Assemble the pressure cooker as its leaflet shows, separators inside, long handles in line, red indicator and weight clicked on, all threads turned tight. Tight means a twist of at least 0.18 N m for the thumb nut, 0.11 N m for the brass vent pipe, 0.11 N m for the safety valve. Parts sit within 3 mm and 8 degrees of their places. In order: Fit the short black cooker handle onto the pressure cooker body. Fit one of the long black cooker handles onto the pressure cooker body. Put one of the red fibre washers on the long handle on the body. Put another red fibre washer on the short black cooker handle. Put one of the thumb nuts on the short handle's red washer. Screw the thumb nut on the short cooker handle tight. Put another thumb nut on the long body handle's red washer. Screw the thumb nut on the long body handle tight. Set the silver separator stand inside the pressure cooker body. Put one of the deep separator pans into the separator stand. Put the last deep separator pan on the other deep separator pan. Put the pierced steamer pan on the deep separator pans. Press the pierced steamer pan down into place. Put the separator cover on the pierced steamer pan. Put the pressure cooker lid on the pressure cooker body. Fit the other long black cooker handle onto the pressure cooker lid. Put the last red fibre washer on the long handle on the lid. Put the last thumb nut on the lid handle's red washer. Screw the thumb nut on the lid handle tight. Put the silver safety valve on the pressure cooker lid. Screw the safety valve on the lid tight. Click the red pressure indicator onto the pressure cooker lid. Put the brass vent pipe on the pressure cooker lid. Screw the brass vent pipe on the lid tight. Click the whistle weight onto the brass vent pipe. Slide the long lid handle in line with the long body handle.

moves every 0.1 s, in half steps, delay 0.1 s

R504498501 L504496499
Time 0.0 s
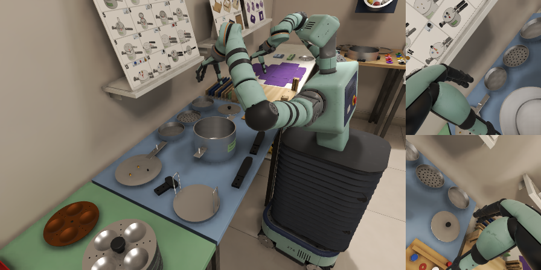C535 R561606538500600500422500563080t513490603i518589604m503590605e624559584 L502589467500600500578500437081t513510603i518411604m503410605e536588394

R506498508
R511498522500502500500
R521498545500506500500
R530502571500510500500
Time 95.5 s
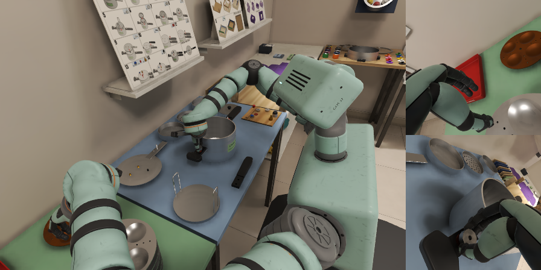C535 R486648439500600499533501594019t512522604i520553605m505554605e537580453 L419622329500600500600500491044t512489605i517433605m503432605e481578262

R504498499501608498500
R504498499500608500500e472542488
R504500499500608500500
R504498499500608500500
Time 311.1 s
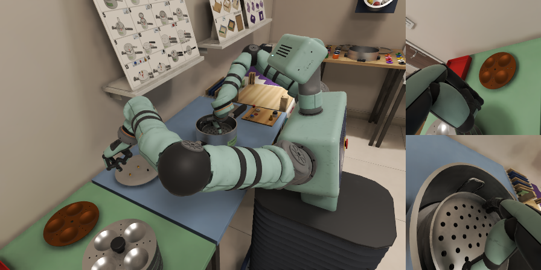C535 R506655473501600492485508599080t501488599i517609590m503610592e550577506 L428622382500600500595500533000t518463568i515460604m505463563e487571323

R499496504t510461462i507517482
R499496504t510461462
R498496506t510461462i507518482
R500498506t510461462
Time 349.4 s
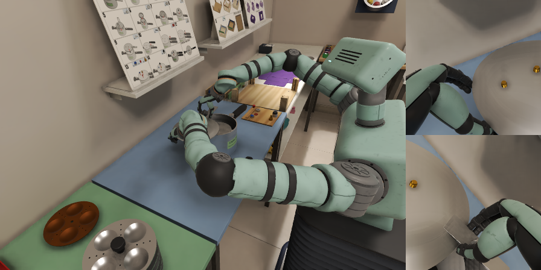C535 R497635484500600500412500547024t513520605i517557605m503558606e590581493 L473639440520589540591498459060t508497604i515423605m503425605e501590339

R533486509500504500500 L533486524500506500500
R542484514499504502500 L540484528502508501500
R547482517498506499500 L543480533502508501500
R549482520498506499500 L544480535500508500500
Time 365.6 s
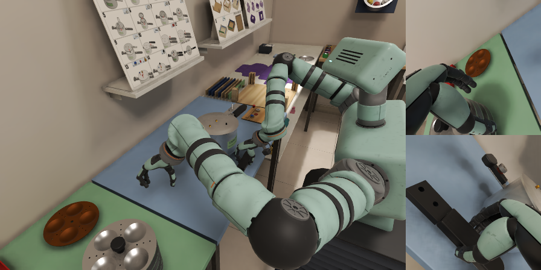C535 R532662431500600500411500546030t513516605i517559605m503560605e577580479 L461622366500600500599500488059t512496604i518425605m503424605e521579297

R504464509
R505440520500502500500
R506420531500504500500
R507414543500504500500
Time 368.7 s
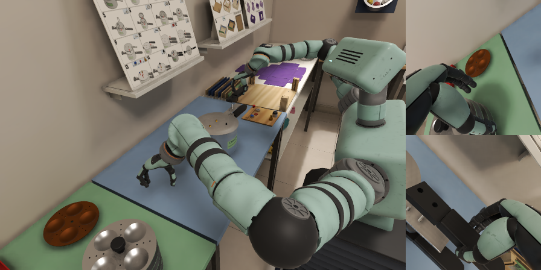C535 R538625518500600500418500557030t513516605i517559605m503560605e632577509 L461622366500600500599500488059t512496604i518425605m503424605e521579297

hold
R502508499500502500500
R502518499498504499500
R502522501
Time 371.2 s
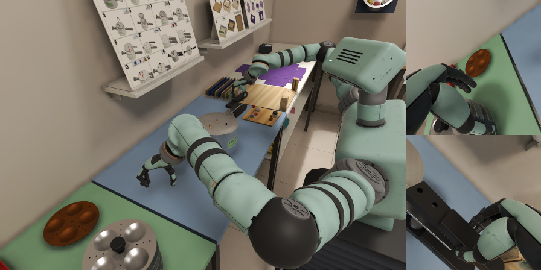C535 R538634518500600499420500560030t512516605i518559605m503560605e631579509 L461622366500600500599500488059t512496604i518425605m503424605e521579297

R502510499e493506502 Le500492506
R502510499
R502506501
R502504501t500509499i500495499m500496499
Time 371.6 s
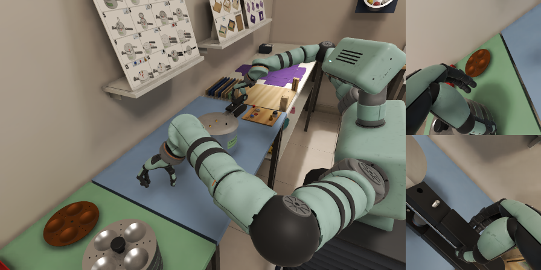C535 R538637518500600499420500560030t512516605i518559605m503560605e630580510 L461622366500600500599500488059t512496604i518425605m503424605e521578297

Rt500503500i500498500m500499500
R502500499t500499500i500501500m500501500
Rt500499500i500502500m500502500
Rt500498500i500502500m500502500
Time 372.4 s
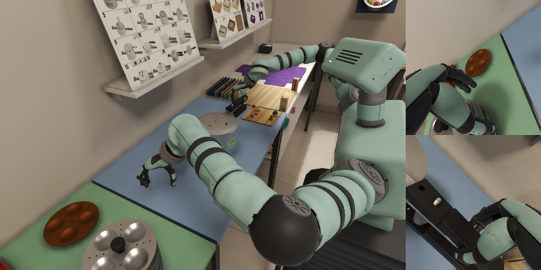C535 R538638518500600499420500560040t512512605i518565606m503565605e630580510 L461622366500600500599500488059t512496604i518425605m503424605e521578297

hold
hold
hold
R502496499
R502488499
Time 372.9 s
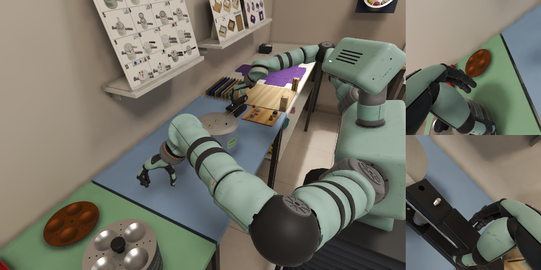C535 R538638518500600499420500560048t513509605i518569606m503570605e630580510 L461622366500600500599500488059t512496604i518425605m503424605e521578297

R502480499
R502470499
R502462501
R502456501
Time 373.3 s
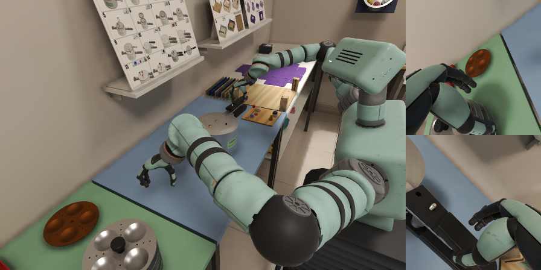C535 R538632518500600499420500560048t513509605i518569606m503570605e631579509 L461621366500600500599500488059t512496604i518425605m503424605e521578297

R502460499
R502474499
R502490499
hold
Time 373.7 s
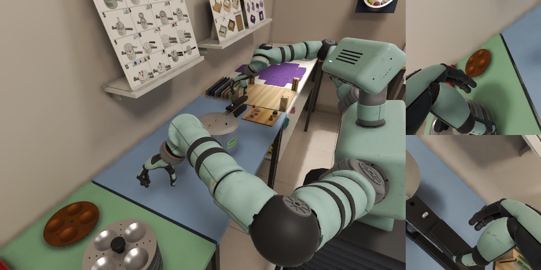C535 R538627518500600499420500560048t513509605i518569606m503570605e632577509 L461622366500600500599500488059t512496604i518425605m503424605e521578297

hold
Ri500501500m500499500
Rt500495500i499506500m501490496
Rt500489500i497513500m501475483
Rt500483499i496517499m502470467
Rt500484498i496514498m501477465
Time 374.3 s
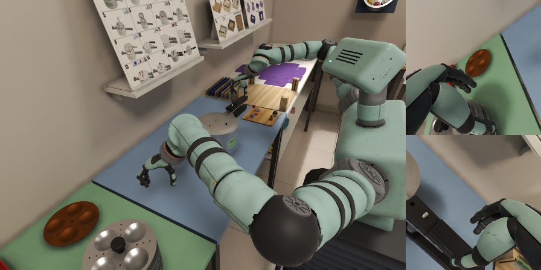C535 R538627518500600499420500560052t513499605i515581606m504547590e632577509 L461622366500600500599500488059t512496604i518425605m503424605e521578297

Rt500490498
hold
Rm500499494
hold
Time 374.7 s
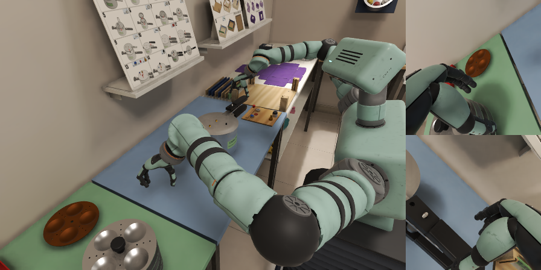C535 R538627518500600499420500560059t513490603i513587605m505537566e632577509 L461622366500600500599500488059t512496604i518425605m503424605e521578297

hold
hold
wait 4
R512498508500506500500t500504501i500499500
R526498520500512500500t500510499i500494500
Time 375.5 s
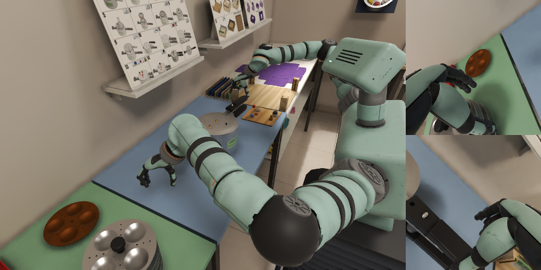C535 R538627518500600499420500560059t513490603i513587604m505536563e632577509 L461622366500600500599500488059t512496604i518425605m503424605e521578297

R546504537500522500500t500514495i500488493
R565510551500532500500t500515489i500489491
R571520557500538500500t500512488i500489487
R571530557501540498500t500511491i500491491
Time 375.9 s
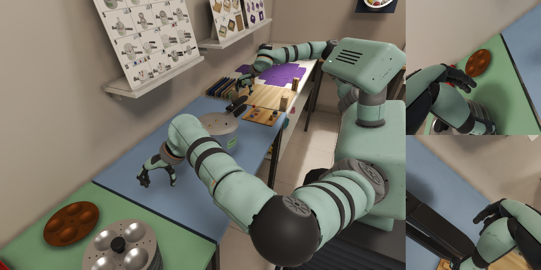C535 R549629528499600499433500575036t513506597i513573598m505536563e641579509 L461621366500600500599500488059t512496604i518425605m503424605e521578297

R566544554501540498500t501510496i501490495
R559554549501540498500t500501499i500499500m500500499
R553566542502540499500t501510497i502491497m501500498e503514505
R546574536502540501500t500501499i500498499m501500500e492514506
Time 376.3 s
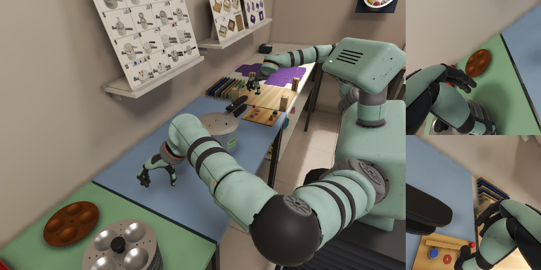C535 R562640539500600499459501591024t514514591i513565593m505536562e646583510 L461621366500600500599500488059t512496604i518425605m503424605e521578297

R534576526500538500500t500508497i501490496m500500499e481514507
R524572517501534498500t499497501i499501501m500500501
R514552508501524498500t500499500i500498500
R508530502502514501500t500497501i499504502
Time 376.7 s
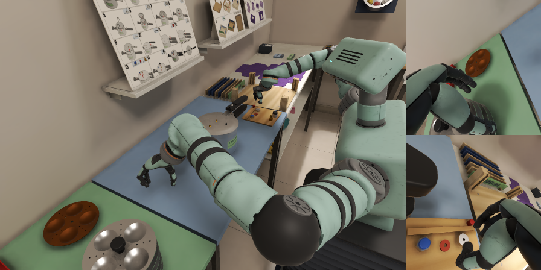C535 R569657545500600499485501599016t513519590i514559590m505536562e642586512 L461622366500600500599500488059t512496604i518425605m503424605e521578297

R504512499502506501500
R504502499500502500500
hold
hold
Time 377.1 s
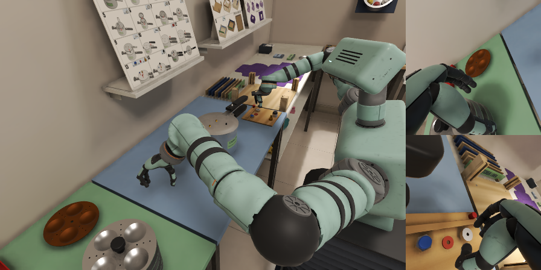C535 R570660545500600500490500600019t514517590i514562592m505536563e641587512 L461621366500600500599500488059t512496604i518425605m503424605e521578297

R498518499t500502500i500497500
R496542499i500498499m500500499
R496550499t501504499i501496498m500500497
R498548499t500501500i500499500m499500500
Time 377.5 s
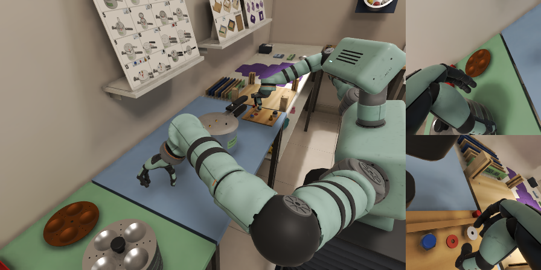C535 R569666545500600499490501599017t514518590i514560591m505536562e638589513 L461622366500600500599500488059t512496604i518425605m503424605e521578297

R500534500t500501500i500498500m499500500
R501518498i500500501m500500502
R501510498i500499500m500500501
R502508499i500501500
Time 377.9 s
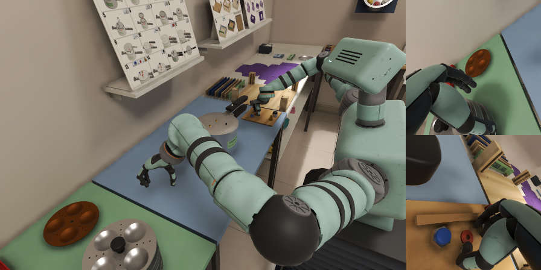C535 R568674545500600500490500599015t514520590i514558591m505536562e636592514 L461621366500600500599500488059t512496604i518425605m503424605e521578297

R502504499
hold
Ri500501501
Rt501502500i500498501
Rt501505501i501496501
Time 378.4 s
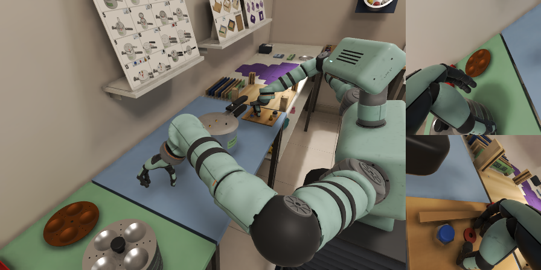C535 R569674545500600500490500600015t514520590i514558591m505536562e635592514 L461621366500600500599500488059t512496604i518425605m503424605e521578297

Rt501504500
Rt500504500i500495500
Ri500495501
Rt500502500
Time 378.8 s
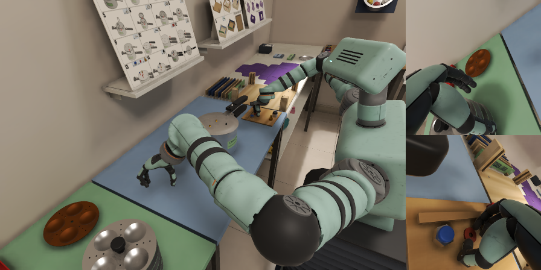C535 R568675545500600500490500599008t514524591i515554591m505536562e635592514 L461622366500600500599500488059t512496604i518425605m503424605e521578297

R502500499t500498500i500499500
Rt500501499i500498499m500500498
Ri500497498m501500497
Rt501504499i501496499
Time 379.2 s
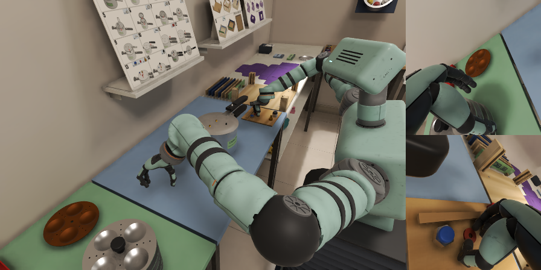C535 R568675545500600500490500599008t514524590i515553591m505536560e635592514 L461622366500600500599500488059t512496604i518425605m503424605e521578297

Rm500500497
R502496499m500500497
R502494499t500503499
R502490501m500500497
R502486501
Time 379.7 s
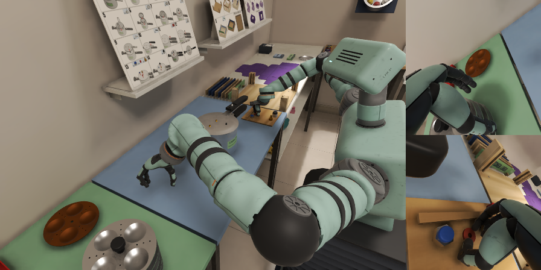C535 R568674545500600500490500599008t515524590i515553591m505536557e636592514 L461622366500600500599500488059t512496604i518425605m503424605e521578297

R502480499
R501476496
R501472498t500504498i500496498m500501499
R502472499
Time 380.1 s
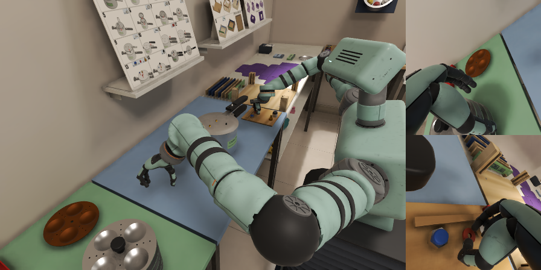C535 R568669545500600500490500599008t515524590i515553592m505536555e637590513 L461621366500600500599500488059t512496604i518425605m503424605e521578297

R502470499
R501472498
R501482498
hold
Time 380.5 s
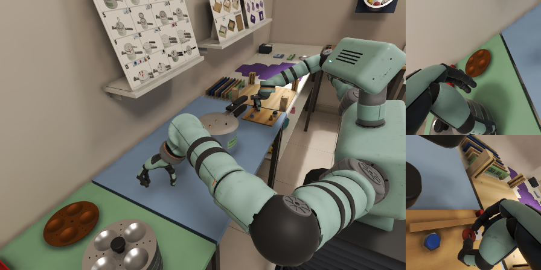C535 R569665545500600500490500599008t515524590i515553592m505537555e639589513 L461621366500600500599500488059t512496604i518425605m503424605e521578297

R502496501
hold
hold
hold
R501486498500498500500
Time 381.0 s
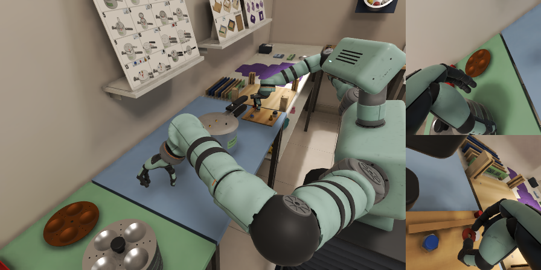C535 R569664545500600500490500599008t515524590i515553592m505537555e639589513 L461621366500600500599500488059t512496604i518425605m503424605e521578297

R499474496500496500500
R496456493500494500500
R492440490500492500500
R488434484500490500500e502476492
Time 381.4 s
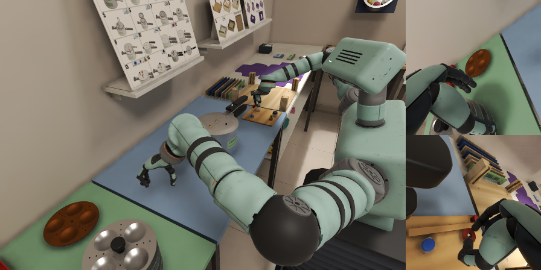C535 R567656544500600500485500599008t515524590i515553592m505537555e642586512 L461621366500600500599500488059t512496604i518425605m503424605e521578297

R484432481500490500500
R481432478500490500500
R478434475500490500500
R473438472500490500500
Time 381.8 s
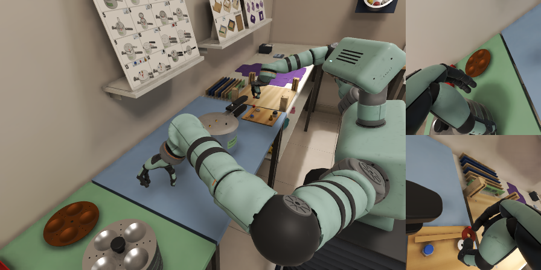C535 R563641540500600500478500597008t515524590i515553592m505537555e642581510 L461622366500600500599500488059t512496604i518425605m503424605e521578297

R469442469500490500500
R466446464500490500500
R463450461500490500500
R462456458500490500500
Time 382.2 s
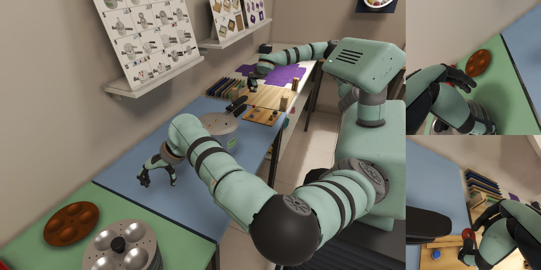C535 R555630532500600500470500595008t515524590i515553592m505537555e637577509 L461621366500600500599500488059t512496604i518425605m503424605e521578297

R460462456500490500500
R457468453500488500500
R455472452500488500500
R453480452500490500500
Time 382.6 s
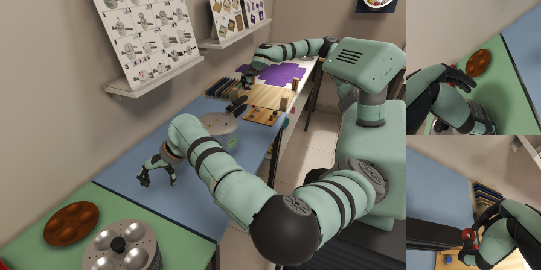C535 R545623522500600500462500593008t515524590i515553592m505537555e629573507 L461622366500600500599500488059t512496604i518425605m503424605e521578297

R452486449499490502500
R452496449499490502500
R454504450500490500500e448492484
R458514455500490500500
